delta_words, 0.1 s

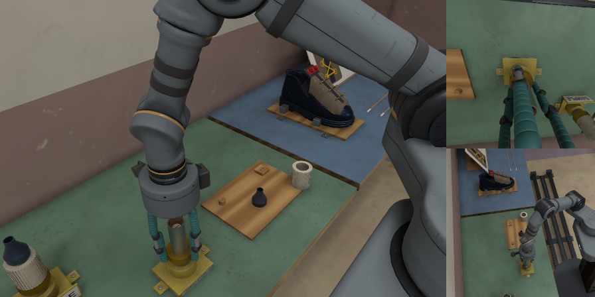R -101 547 420, 0 100 0, 4 0 -100, 54. Camera 620, -1 58 81, 100 2 0

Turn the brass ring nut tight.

R away 1 ccw 1 open 10
